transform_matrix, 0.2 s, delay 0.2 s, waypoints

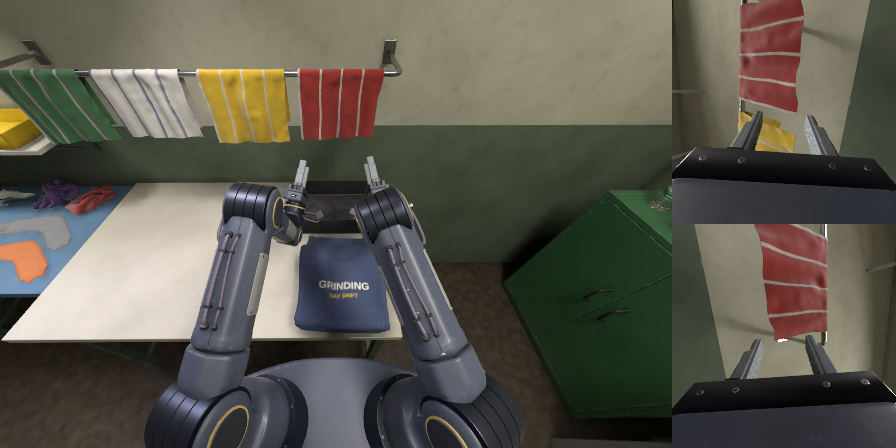R 695 -107 1136, 79 21 58, -60 0 80, 55. L 693 103 1124, 78 -21 59, 60 0 -80, 55. Base. Head 0 49. Camera 52 0 1579, 66 0 -75, 0 -100 0
right matrix: -0.164 -0.597 0.786 0.695 0.978 0.002 0.206 -0.107 -0.125 0.803 0.583 1.136; gripper: 0.055
left matrix: -0.169 0.603 0.780 0.693 -0.978 -0.002 -0.211 0.103 -0.126 -0.798 0.589 1.124; gripper: 0.055
base: 0.000 0.000 0.000
head: -0.001 0.851

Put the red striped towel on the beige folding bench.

right matrix: -0.148 -0.692 0.707 0.745 0.978 0.002 0.207 -0.107 -0.145 0.722 0.676 1.146; gripper: 0.052
left matrix: -0.153 0.697 0.701 0.743 -0.977 -0.003 -0.211 0.103 -0.145 -0.717 0.682 1.134; gripper: 0.052
head: 0.001 0.851
